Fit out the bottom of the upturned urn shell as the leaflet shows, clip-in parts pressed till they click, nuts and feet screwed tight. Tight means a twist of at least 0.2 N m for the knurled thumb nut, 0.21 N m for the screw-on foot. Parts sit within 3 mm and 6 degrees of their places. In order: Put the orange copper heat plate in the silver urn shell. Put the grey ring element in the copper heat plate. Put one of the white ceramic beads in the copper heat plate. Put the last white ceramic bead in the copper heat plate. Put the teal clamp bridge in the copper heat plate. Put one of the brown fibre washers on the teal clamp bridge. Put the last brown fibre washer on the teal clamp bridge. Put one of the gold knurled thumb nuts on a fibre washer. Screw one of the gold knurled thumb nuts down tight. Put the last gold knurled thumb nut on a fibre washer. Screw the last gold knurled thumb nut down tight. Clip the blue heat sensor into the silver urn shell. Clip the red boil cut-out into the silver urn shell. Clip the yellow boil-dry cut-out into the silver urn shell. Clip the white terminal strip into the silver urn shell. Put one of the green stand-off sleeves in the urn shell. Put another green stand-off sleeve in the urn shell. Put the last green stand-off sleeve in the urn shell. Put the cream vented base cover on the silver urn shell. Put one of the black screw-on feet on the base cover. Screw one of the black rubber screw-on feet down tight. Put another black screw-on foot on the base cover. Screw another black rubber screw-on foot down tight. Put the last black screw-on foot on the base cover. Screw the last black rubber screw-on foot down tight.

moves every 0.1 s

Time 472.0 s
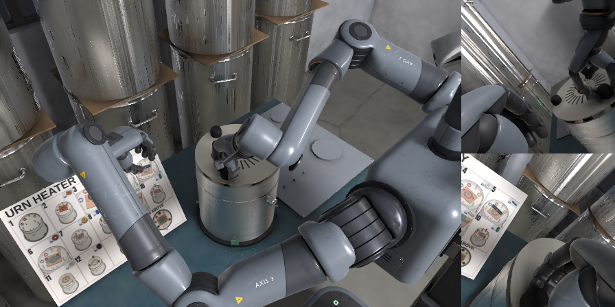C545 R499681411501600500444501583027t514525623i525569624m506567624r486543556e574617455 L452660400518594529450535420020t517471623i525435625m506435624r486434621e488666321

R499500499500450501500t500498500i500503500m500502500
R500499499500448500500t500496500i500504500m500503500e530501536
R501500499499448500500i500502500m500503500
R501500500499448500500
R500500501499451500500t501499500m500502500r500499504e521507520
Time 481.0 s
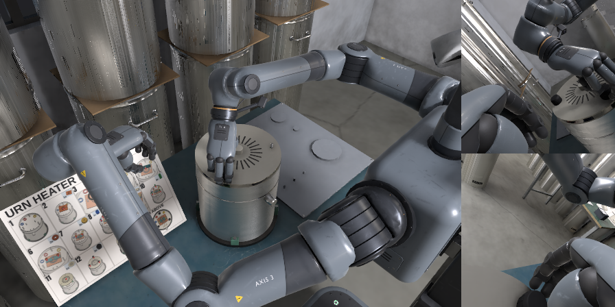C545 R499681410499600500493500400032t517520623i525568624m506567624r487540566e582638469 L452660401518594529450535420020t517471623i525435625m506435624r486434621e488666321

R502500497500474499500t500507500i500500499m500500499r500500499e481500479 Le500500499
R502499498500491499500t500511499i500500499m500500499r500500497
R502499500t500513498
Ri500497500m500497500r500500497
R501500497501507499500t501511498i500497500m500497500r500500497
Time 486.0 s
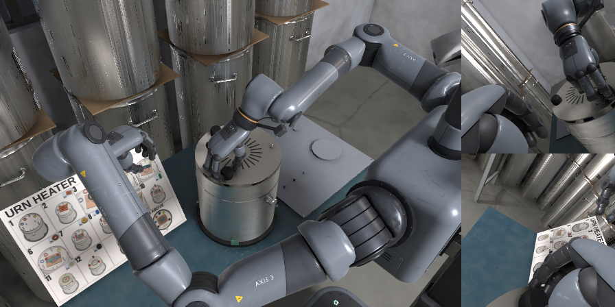C545 R499681411501600500408501462024t515525623i525566625m506566623r487541558e592630477 L452660401518594529450535420020t517471623i525435625m506435624r486434621e488666320

R500500496500549500500i500497499e490496492
R500500496500552501500t505508499m500499500r500501499
R499499497501554501500r500501499
R499499497501556500500i500496499
R499499497501556500500t504510498i499493498m500497499e467494464
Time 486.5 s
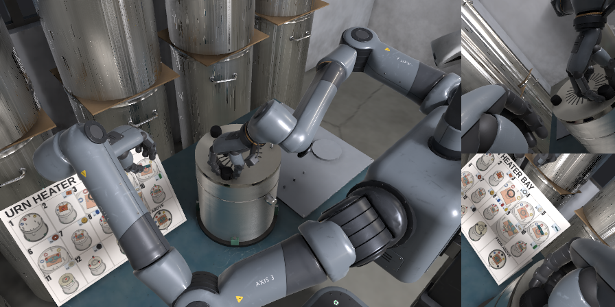C545 R499681411501600499418501557024t516526623i525567624m506567624r486543556e582628469 L452660400518594529450535420020t517471623i525435625m506435624r486434621e488666320

R499499498501556501500e468491459
R499498498502555500500t503509498e472478453
R500498498502534500500t502504500i500497500m500499500e485469464
R500498498502506501500t500499500i500501500m500501500
R499498499500479501500t500498500i500501500m500501500e510489511
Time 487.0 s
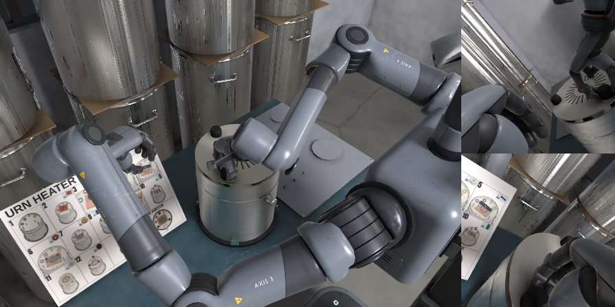C545 R499681410500600500458500591026t516526624i525569625m506568624r486543556e572618453 L452660400518594529450535420020t517471623i525435625m506435624r486434621e488666320

R499499499500459500500t500497500i500501500m500501500
R500499499500450500500t500497500i500502500m500502500
R501501499500448500500t500496500i500504500m500503500e529502536
R501501500499448500500t500497500
R501500500499448500500r500499504
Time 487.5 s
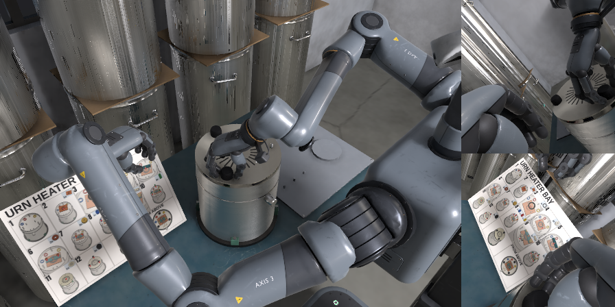C545 R499681410501600500402501518034t516521623i526572625m506572624r486543556e586618469 L452660400518594529450535420020t517471623i525435625m506435624r486434621e488666320

R500500500499450500500t501499500i500501500m500501500r500497506e522506520
R500500500499454500500m500501500r500498507
R499499500499457500500r500499506
R499499500499459500500r500500504
R500499500499460500500r500500503
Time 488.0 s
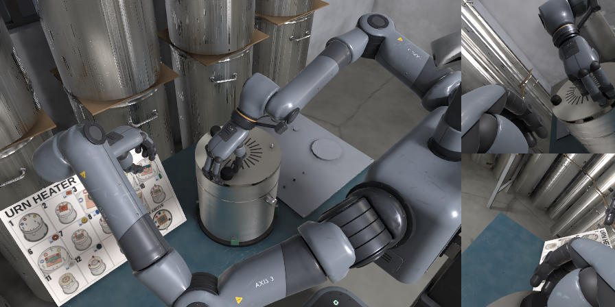C545 R499681410500600501422500438036t517520624i526573625m506573624r487540565e592622476 L452660400518594529450535420020t517471623i525435625m506435624r486434621e488666320

R500500500500457500500e486540497
R501501500500452499500i500499500
R501501500500449498500i499494500m500494500
R500499498500448499500i499490500m500489500
R501499497499462499500t500505500i500499500m500499500
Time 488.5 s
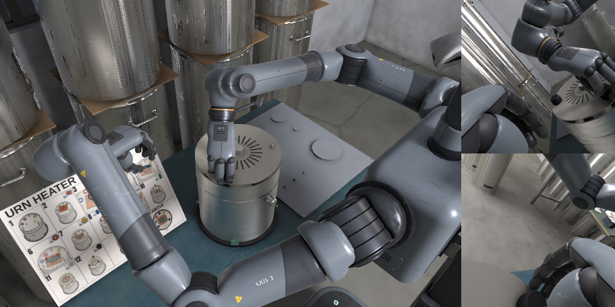C545 R499681410499600500500500400030t517519624i525566625m506566625r487540566e580638467 L452660400518594529450535420020t517471623i525435625m506435624r486434621e488666321

R502499498500483499500t500510499i500499499m500500499r500500498
R502499499501495499500t501514498i500500499m500501499r500500497
Rm500498499
R501500497500500499500t501513497i500497499m500497499r500500497
R501500496500515499500r500500497
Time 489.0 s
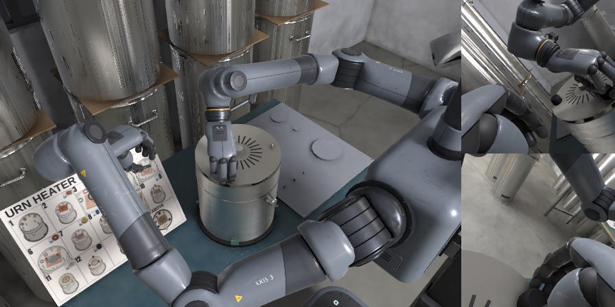C545 R499681411499600500505500400026t517524623i525566624m506566623r487540563e577639464 L452660401518594529450535420020t517471623i525435625m506435624r486434621e488666321

R501500496501537499500e522494526
R502500497500549499500r500500497e531485530
R503499497499550499500i500498500
R502499496499547499500r500501497
R501499495500545500500t504509499i500497500
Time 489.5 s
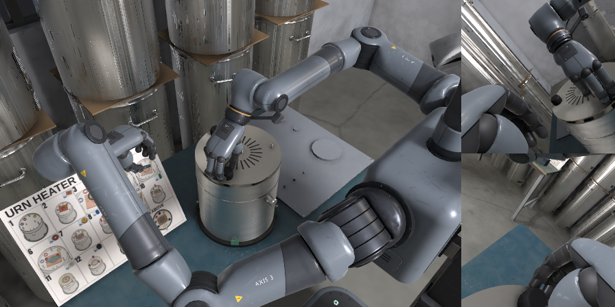C545 R499681411500600500427501432024t515525623i525566624m506565623r487541558e590631476 L452660401518594529450535420020t517471623i525435625m506435624r486434621e488667321

R502500495500544500500r500501498e508484504
R501500496500545500500t505510498r500501498e500495500
R500500497500547500500r500501499e492497494
R500500497500549500500m500499500r500501499
R499500496501553501500i500496499
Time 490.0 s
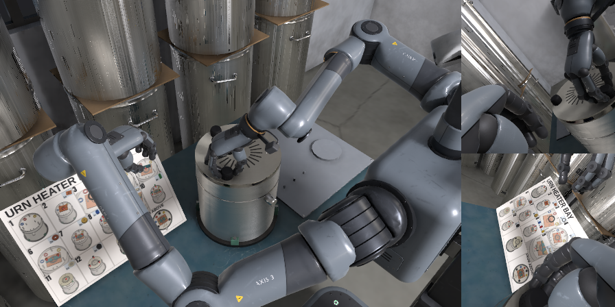C545 R499681411501600499401501512024t516526623i525567624m506566623r486543556e590626475 L452660401518594529450535420020t517471623i525435625m506435624r486434621e488666320

R499499497501556501500e470492471
R499499497501556500500
R499499497501556500500e467494459
R499499497501556500500e471481453
R500498498502542500500t502504499i500497499e481472458
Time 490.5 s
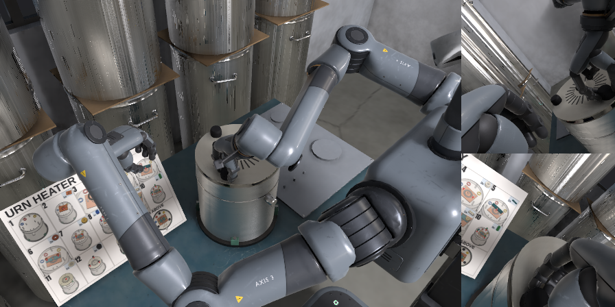C545 R499681411500600499458501591024t516526623i525567624m506567624r486543556e574621456 L452660400518594529450535420020t517471623i525435625m506435624r486434621e488666320

R500498498502514501500t500501500i500499500m500499500
R500499499501487501500t500498500i500501500m500500499
R500499500500464500500t500497500m500500499e517495524
R500500499500452500500t500497500i500501500m500501500
R500500499500448500500t500497500i500502500m500502500
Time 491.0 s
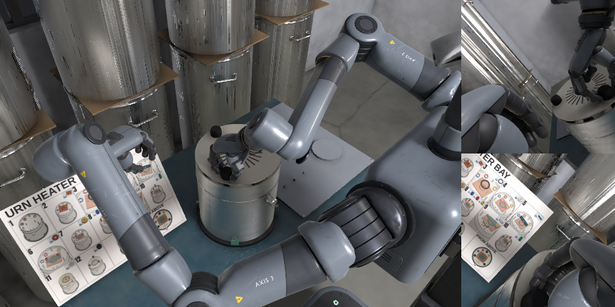C545 R499681410500600500420500560029t516523623i526569625m506569624r486543556e579616461 L452660400518594529450535420020t517471623i525435625m506435624r486434621e488666320

R500500499499448500500i500503500m500502500e529505534
R500500500499448500500t500498500i500503500r500500501
R501500500499450500500m500502500r500499505
R501500500499454500500m500502501e516501513
R500500500499457500500t501499501i500501500r500499505
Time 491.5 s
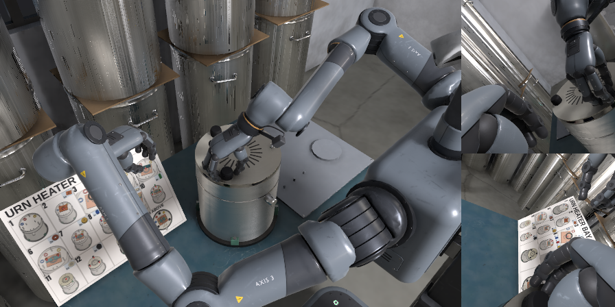C545 R499681410500600501405500470034t516521623i526572625m506572624r487542561e592618474 L452660400518594529450535420020t517471623i525435625m506435624r486434621e488666320

R499499500499460500500r500499505e503503503
R499500500499462500500r500499505
R500500499500460500500r500499504e489542502
R501500499500455499500e480559495
R501501500500451498500t500502500i500497500m500497500
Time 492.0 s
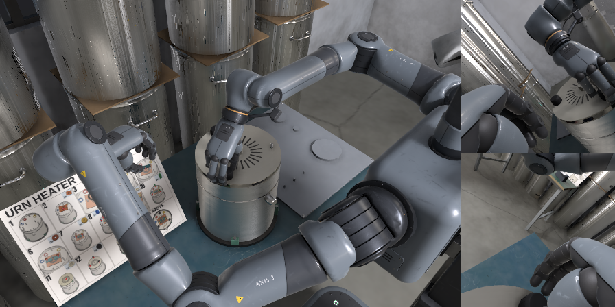C545 R499681410499600501455500411037t517519624i526573625m506573624r487540566e588634475 L452660400518594529450535420020t517471623i525435625m506435624r486434621e488666320

R500500499500449499500i499491500m500491500
R501499498499452499500t500504499i500499500m500499500
R502499498499471498500t500508498i500500499m500500499r500500499
Rt500511498i500501499m500501499r500500497
Rt500512498i500498499
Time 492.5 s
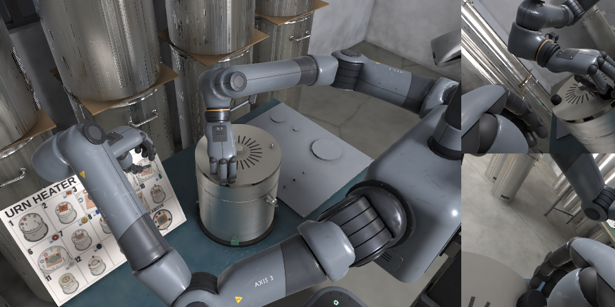C545 R499681411499600499508500400030t517522623i526569624m506569624r487540565e577640464 L452660400518594529450535420020t517471623i525435625m506435624r486434621e488666320

R501499497t500512498i500497500m500497499r500500497
R501499496500501499500t501513497i500496499m500496499r500500497
R501499496501512499500t502521495i499493499m500493498r500500497
R501499496501524499500t502526492i499491498m500492497r500500497
R502499496500529500500m500494498r500500497e517494520
